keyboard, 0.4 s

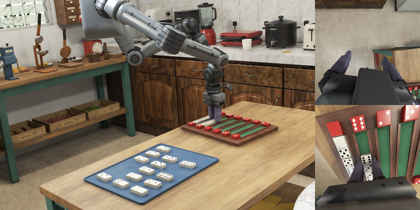R 214 577 1774, 0 100 1, 62 1 -79, 26. L 248 377 2355, 39 91 14, 49 -7 -87, 94. Base. Camera 1434, -2 27 96, 100 8 0

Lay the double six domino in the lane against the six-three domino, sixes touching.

R> r2 z18
